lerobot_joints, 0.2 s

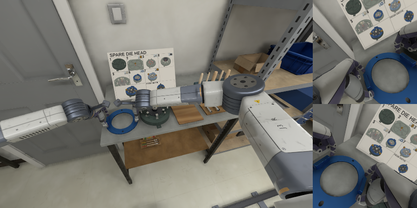R joints 90 7 -107 86 -126 55 -95, 580 118 880, -4 15 -99, 97 24 0, 40, tips 15 9 124, 15 85 125, 7 43 74, -10 40 66, -21 39 59. L joints 70 66 -84 117 44 -61 80, 544 266 880, 4 -19 -98, -97 -24 0, 40, tips 15 -9 124, 15 -85 125, 6 -44 74, -10 -40 66, -21 -39 59. Torso joints 664. Base. Head 0 43. Camera 133 0 1381, 73 0 -68, 0 -100 0
{"right_j1.pos": 90.2, "right_j2.pos": 7.2, "right_j3.pos": -106.6, "right_j4.pos": 86.1, "right_j5.pos": -125.7, "right_j6.pos": 54.6, "right_j7.pos": -95.4, "right_grip.pos": 42, "right_thumb_x.pos": 15.3, "right_thumb_y.pos": 8.9, "right_thumb_z.pos": 124.1, "right_index_x.pos": 14.9, "right_index_y.pos": 84.8, "right_index_z.pos": 125.1, "right_middle_x.pos": 6.5, "right_middle_y.pos": 43.1, "right_middle_z.pos": 73.7, "right_ring_x.pos": -10.0, "right_ring_y.pos": 40.5, "right_ring_z.pos": 65.8, "right_little_x.pos": -20.9, "right_little_y.pos": 39.2, "right_little_z.pos": 59.4, "left_j1.pos": 70.0, "left_j2.pos": 66.0, "left_j3.pos": -83.9, "left_j4.pos": 117.0, "left_j5.pos": 43.9, "left_j6.pos": -60.9, "left_j7.pos": 79.8, "left_grip.pos": 42, "left_thumb_x.pos": 15.1, "left_thumb_y.pos": -8.8, "left_thumb_z.pos": 124.3, "left_index_x.pos": 15.5, "left_index_y.pos": -84.6, "left_index_z.pos": 125.0, "left_middle_x.pos": 5.8, "left_middle_y.pos": -43.8, "left_middle_z.pos": 73.7, "left_ring_x.pos": -9.8, "left_ring_y.pos": -40.0, "left_ring_z.pos": 66.1, "left_little_x.pos": -21.4, "left_little_y.pos": -39.3, "left_little_z.pos": 59.2, "t1.pos": 664.2, "forward.pos": 0.0, "left.pos": 0.0, "turn_left.pos": 0.0, "pan.pos": 0.0, "tilt.pos": 43.1}

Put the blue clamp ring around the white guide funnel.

{"right_j1.pos": 90.1, "right_j2.pos": 7.2, "right_j3.pos": -106.6, "right_j4.pos": 86.0, "right_j5.pos": -125.8, "right_j6.pos": 54.5, "right_j7.pos": -95.4, "right_grip.pos": 34, "right_thumb_x.pos": 14.5, "right_thumb_y.pos": 14.0, "right_thumb_z.pos": 124.1, "right_index_x.pos": 14.9, "right_index_y.pos": 79.8, "right_index_z.pos": 125.1, "right_middle_x.pos": 6.5, "right_middle_y.pos": 43.7, "right_middle_z.pos": 73.1, "right_ring_x.pos": -10.0, "right_ring_y.pos": 40.4, "right_ring_z.pos": 65.2, "right_little_x.pos": -20.6, "right_little_y.pos": 39.2, "right_little_z.pos": 59.4, "left_j1.pos": 69.9, "left_j2.pos": 66.0, "left_j3.pos": -83.9, "left_j4.pos": 117.1, "left_j5.pos": 43.7, "left_j6.pos": -60.8, "left_j7.pos": 80.0, "left_grip.pos": 34, "left_thumb_x.pos": 15.1, "left_thumb_y.pos": -14.0, "left_thumb_z.pos": 124.3, "left_index_x.pos": 15.4, "left_index_y.pos": -78.6, "left_index_z.pos": 124.9, "left_middle_x.pos": 5.8, "left_middle_y.pos": -43.8, "left_middle_z.pos": 73.8, "left_ring_x.pos": -9.8, "left_ring_y.pos": -39.9, "left_ring_z.pos": 65.6, "left_little_x.pos": -20.6, "left_little_y.pos": -38.6, "left_little_z.pos": 59.9, "t1.pos": 664.2, "forward.pos": 0.1, "left.pos": -0.2, "turn_left.pos": 0.0, "pan.pos": -0.2, "tilt.pos": 43.0}
